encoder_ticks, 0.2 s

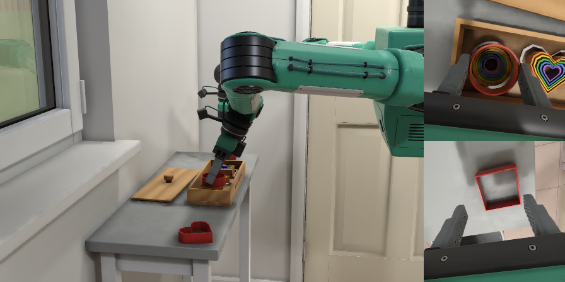R joints 89 56 -97 100 -92 83 -135, 591 -330 75, 0 0 -100, -2 -100 0, 73. L joints 100 30 -114 116 63 -69 94, 562 89 67, 41 0 -91, 0 -100 0, 61. Torso joints 560. Base. Camera 297 1447 484, 19 -96 -23, -98 -19 -1
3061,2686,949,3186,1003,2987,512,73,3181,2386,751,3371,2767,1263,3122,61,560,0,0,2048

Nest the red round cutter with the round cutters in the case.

3037,2689,941,3174,984,2964,477,73,3180,2386,750,3369,2766,1265,3121,52,560,0,0,2048
